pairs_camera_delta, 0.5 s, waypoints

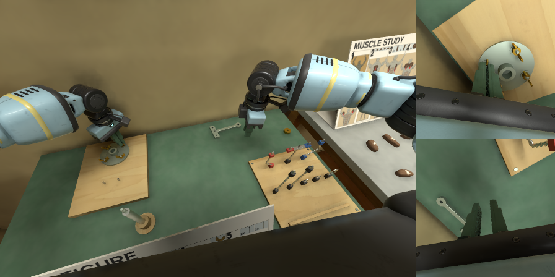R 143 -28 567, 0 62 78, -4 78 -62, 17. L -347 14 612, 0 63 78, -45 69 -56, 2. Base. Head -10 52. Camera 530, 0 -62 -79

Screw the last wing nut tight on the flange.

R: position x=+0 y=+0 z=+0 | L: position x=+0 y=-1 z=+1 grip=+20 | base forward=+0 left=+0 turn_left=+0.0
